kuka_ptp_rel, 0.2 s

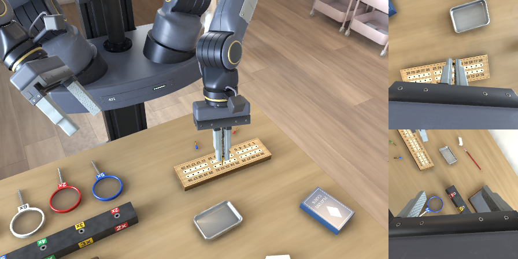R joints 5 0 0 130 47 19 55, 431 -168 214, 59 45 -68, 80 -42 42, 110. L joints 0 41 21 107 115 -36 52, 509 87 78, 34 -8 -94, -24 -97 0, 5. Torso joints 455. Camera 934 -175 626, -66 30 -69, 41 91 1

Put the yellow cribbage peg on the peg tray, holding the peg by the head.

L: PTP_REL {A1 -1.77, A2 4.17, A3 -0.42, A4 -6.18, A5 -2.13, A6 1.00, A7 -0.29}
L: GRIP(0.0)
